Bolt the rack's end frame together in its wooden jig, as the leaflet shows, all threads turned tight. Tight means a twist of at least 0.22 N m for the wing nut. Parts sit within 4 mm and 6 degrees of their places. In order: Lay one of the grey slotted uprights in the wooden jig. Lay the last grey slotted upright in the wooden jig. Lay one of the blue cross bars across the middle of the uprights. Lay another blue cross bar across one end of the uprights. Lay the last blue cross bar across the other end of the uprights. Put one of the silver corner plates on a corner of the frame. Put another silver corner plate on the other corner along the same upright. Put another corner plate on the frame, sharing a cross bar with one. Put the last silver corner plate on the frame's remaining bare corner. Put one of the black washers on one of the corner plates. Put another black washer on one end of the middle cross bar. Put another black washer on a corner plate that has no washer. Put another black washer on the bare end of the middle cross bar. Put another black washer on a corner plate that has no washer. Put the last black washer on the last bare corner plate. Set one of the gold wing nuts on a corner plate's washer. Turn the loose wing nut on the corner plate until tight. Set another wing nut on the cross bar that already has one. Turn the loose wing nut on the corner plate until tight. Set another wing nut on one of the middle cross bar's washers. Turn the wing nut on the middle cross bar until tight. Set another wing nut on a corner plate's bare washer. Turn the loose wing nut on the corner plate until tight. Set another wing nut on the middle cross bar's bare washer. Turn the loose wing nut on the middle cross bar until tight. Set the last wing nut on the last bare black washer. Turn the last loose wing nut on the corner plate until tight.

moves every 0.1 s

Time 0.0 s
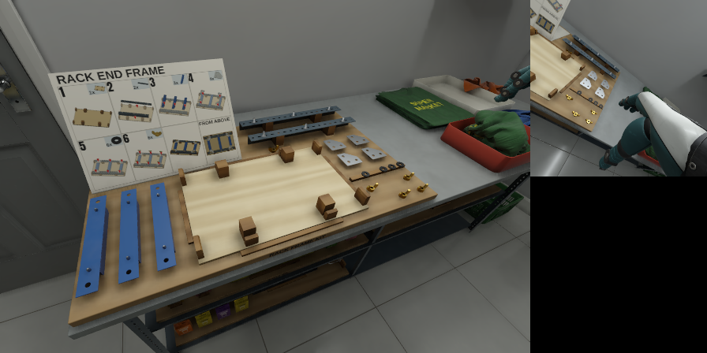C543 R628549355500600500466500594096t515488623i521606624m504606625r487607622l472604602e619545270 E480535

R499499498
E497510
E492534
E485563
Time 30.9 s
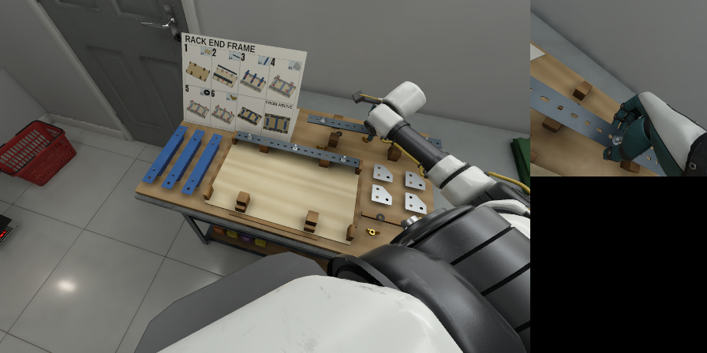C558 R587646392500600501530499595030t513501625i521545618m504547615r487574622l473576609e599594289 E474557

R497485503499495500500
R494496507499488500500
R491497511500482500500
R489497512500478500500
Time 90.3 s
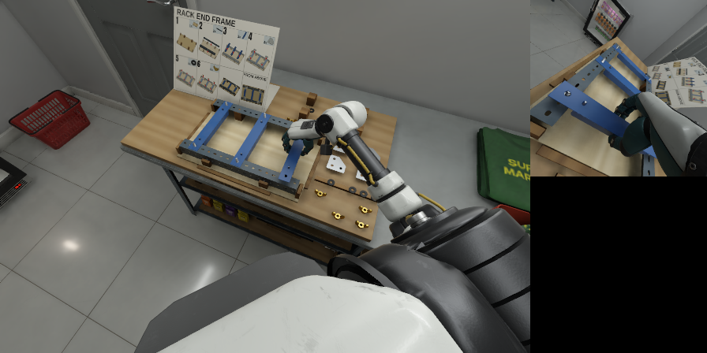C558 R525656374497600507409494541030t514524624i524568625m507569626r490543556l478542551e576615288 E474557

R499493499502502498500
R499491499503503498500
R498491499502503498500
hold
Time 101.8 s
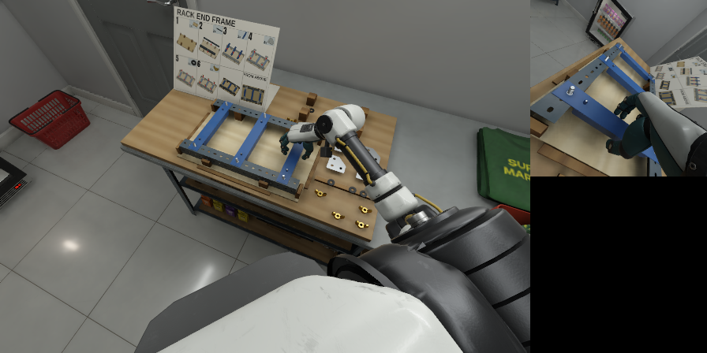C558 R524660374496600506408494539048t515515625i524578626m506578625r490540566l478539559e575616288 E474557

R500478500t500490500i500510500m500510500
R504470501
R511472503
R528481508499500499500
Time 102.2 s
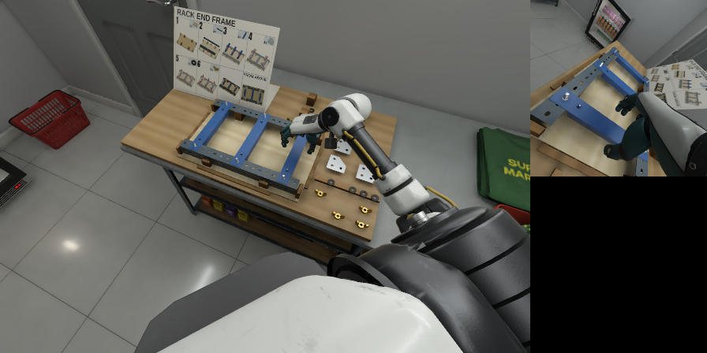C558 R526651374496600506408494539067t515506625i524588626m506588625r490540566l478539559e580612291 E474557

R544491513498501499500
R557497518498501499500
R561499519498501499500
R563499520498501499500
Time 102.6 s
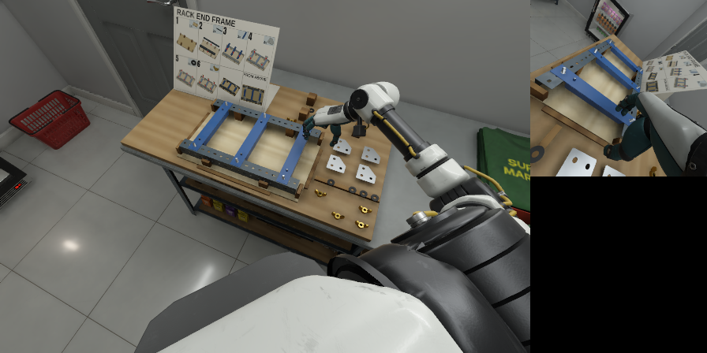C558 R547649381497600503408496540068t515505625i524588626m506588625r490540566l478539559e592599295 E474557

R560501518498501499500
R550510515
R537522511499501499500
R518527504
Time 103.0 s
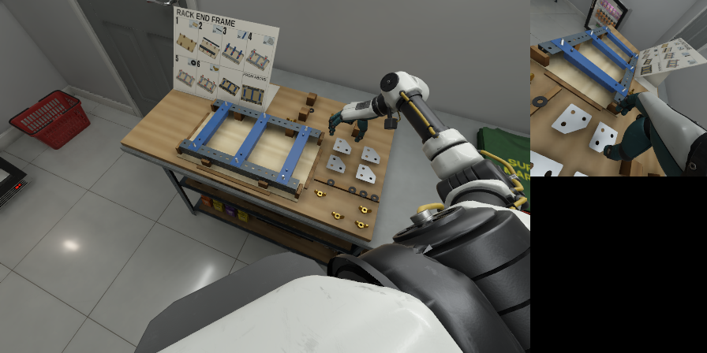C558 R565652387498600501409497541068t515505625i524588626m506588625r490540566l478539559e591595300 E474557

R506525500
R499514499
hold
R499499499
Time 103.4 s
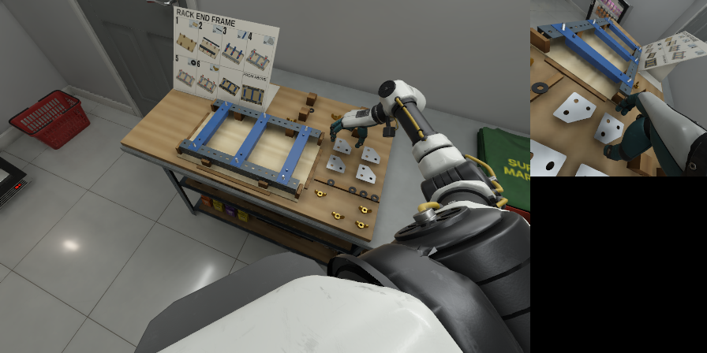C558 R569660387498600501409498541068t515505625i524588626m506588625r490540566l478539559e587598301 E474557

hold
hold
R499505499
R499512500500499500500
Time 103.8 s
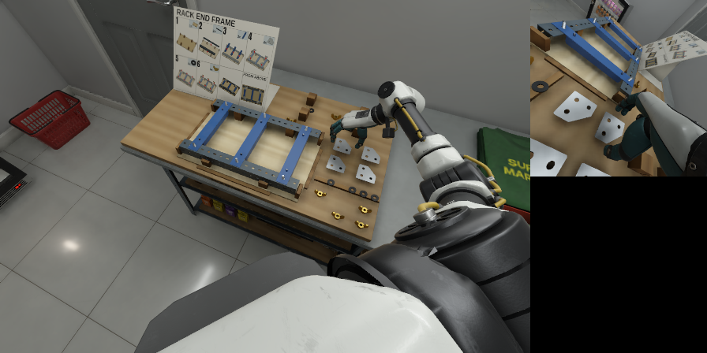C558 R569661387498600501409498541068t515505625i524588626m506588625r490540566l478539559e586598302 E474557

R499516500
R499514500
R499508499
hold
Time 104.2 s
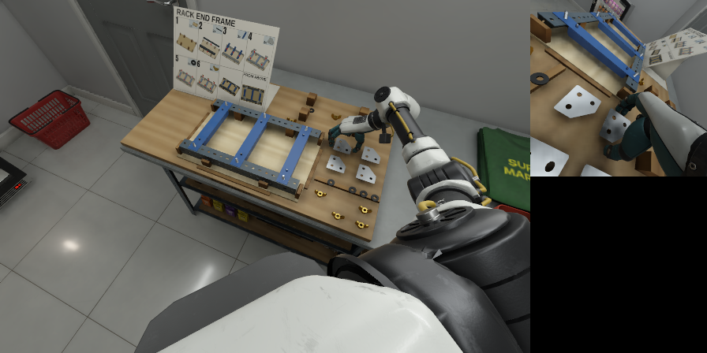C558 R569668388498600501409498540068t515505625i524588626m506588625r490540566l478539559e582600303 E474557

hold
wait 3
R499497498
hold
hold
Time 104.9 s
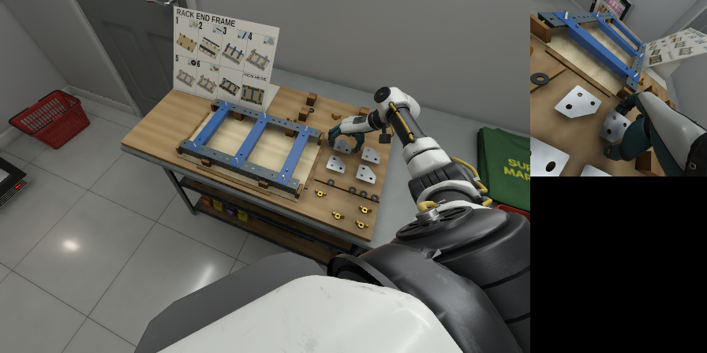C558 R569667388498600501409498540068t515505625i524588626m506588625r490540566l478539559e583600303 E474557

hold
Rt500505500i500496500m500495500
hold
Ri500496500m500495500
Rt500504500i500496500m500496500
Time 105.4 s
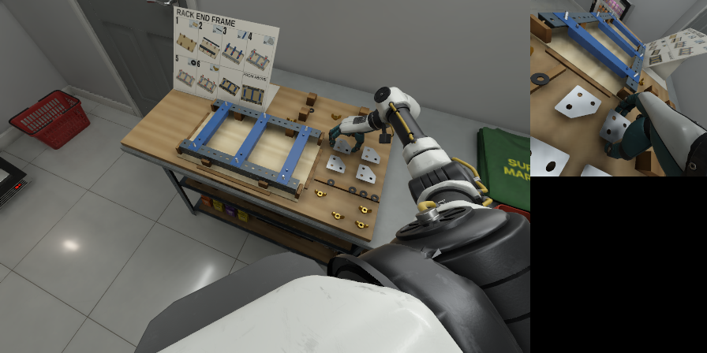C558 R569667388498600501409498540059t515510625i524584626m506584626r490540566l478539559e583600303 E474557

Rt500502500i500499500m500499500
Rt500505500i500499500m500498500r500500498l501501498
Rm500498499r500500497
Rt501506500i500497500m500496499r500500497l501501497
Rr500500497
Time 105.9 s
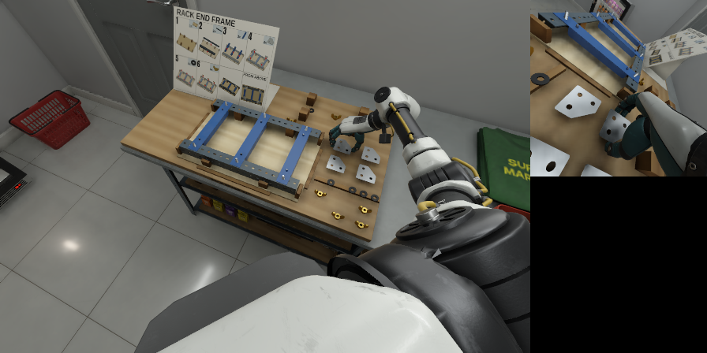C558 R569667388498600501409498540057t515511625i524583626m506583625r490540563l479540557e583600303 E474557

Rr500500497l500500498
Rl500500498
Rr500501498l500501498
R499496499
R499494499
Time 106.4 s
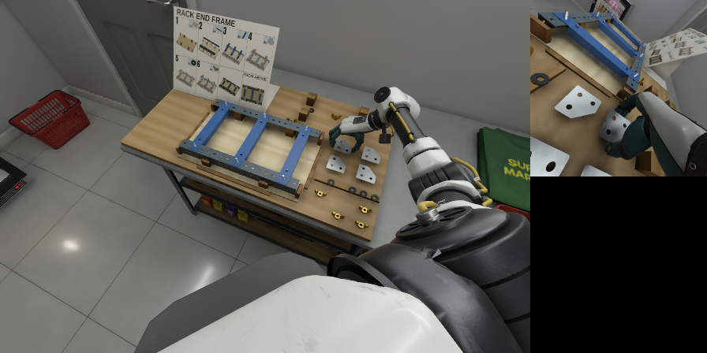C558 R569667388498600501409498540057t515511625i524583626m506582625r490541560l478541554e583600303 E474557

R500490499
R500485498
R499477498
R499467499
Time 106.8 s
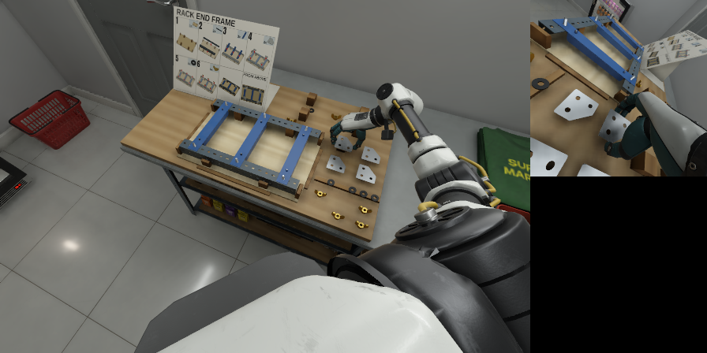C558 R569662387498600501409498540057t515511625i524583626m506582625r490541560l478541554e586598302 E474557

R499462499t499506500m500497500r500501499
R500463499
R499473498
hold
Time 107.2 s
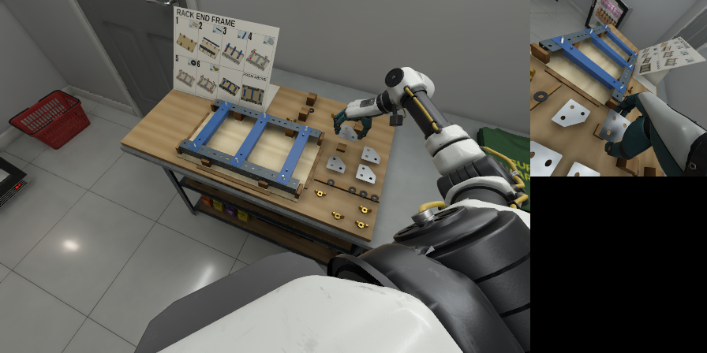C558 R569649388499600501409498540057t514511625i524583626m506583626r490542559l478541554e592592301 E474557

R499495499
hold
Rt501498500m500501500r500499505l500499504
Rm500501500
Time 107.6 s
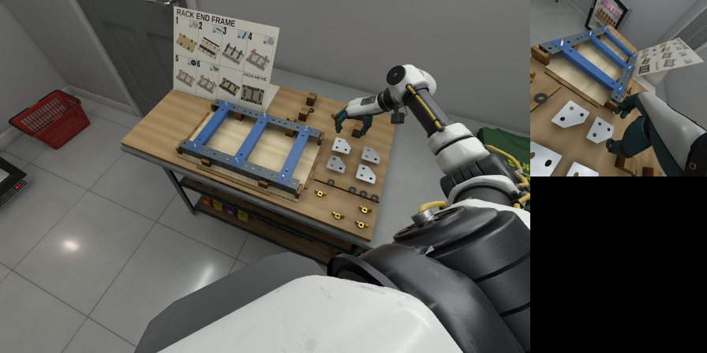C558 R569649387498600501409498540049t515516625i524581626m506580625r490541560l478541554e593592300 E474557

hold
Rr500500502l500500502
Rt500497500i500502500m500502500r500500502
R498504499t500492500i500508500m500508500
R497512499500501500500
